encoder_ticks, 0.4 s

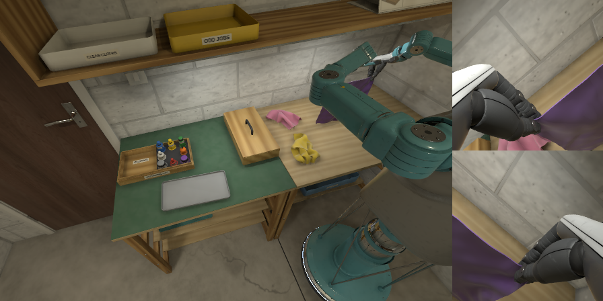R joints 76 44 -65 94 52 -75 48, 592 -233 1055, 0 5 -100, 100 -1 0, 0, tips 13 42 126, 17 54 126, 2 47 125. L joints 91 6 -86 73 51 -76 72, 593 -28 1055, 0 -5 -100, -100 0 0, 0, tips 12 -40 125, 21 -49 125, 4 -50 125. Torso joints 362. Base. Camera -122 687 1609, 65 -14 -75, -28 -96 -6
2910,2551,1313,3120,2640,1198,2590,0,13,42,126,17,54,126,2,47,125,3081,2115,1067,2881,2631,1188,2864,0,12,-40,125,21,-49,125,4,-50,125,362,0,0,2048

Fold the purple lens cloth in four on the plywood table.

2886,2572,1311,3161,2627,1202,2613,0,18,72,113,20,35,118,5,40,121,3066,2127,1060,2921,2617,1178,2892,0,18,-67,113,19,-31,117,5,-42,121,362,0,0,2048
